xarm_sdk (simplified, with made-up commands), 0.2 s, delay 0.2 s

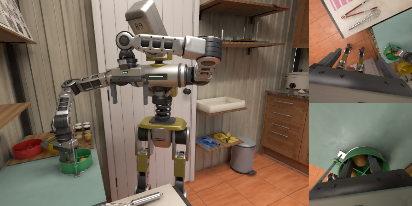R 377 -377 44, 1 0 -100, -14 -99 0, 45. L 403 -31 364, 0 0 -100, 0 -100 0, 110. Base. Camera 983 212 503, -94 -24 -23, -24 97 -3
right.set_servo_cartesian([377.3, -377.3, 44.4, -179.9, -0.5, -7.9])
right.set_gripper_position(346)
left.set_servo_cartesian([402.7, -31.2, 363.8, -180.0, 0.0, 0.0])
left.set_gripper_position(850)
base.move(0.0, 0.0, 0.0)

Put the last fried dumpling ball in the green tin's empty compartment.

right.set_servo_cartesian([376.8, -377.1, 125.2, -179.9, -0.5, -7.9])
left.set_servo_cartesian([402.5, -31.0, 363.9, -180.0, 0.0, 0.0])
